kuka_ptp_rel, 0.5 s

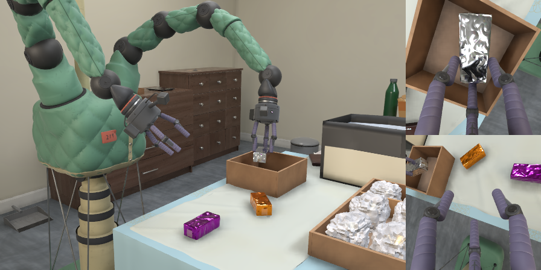R joints 12 18 40 95 107 21 18, 592 -135 182, 57 48 -66, 65 -76 1, 64. L joints 11 51 13 68 -1 41 129, 661 204 109, 11 -31 -94, -64 -75 17, 48. Torso joints 260. Camera 1267 -861 440, -61 76 -23, 78 63 0

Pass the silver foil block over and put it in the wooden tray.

R: PTP_REL {A1 0.00, A2 -0.05, A3 0.04, A4 0.02, A5 0.04, A6 0.01, A7 -0.04}
L: PTP_REL {A1 1.69, A2 6.09, A3 0.80, A4 -3.89, A5 -0.86, A6 -2.72, A7 -0.09}
L: GRIP(45.0)
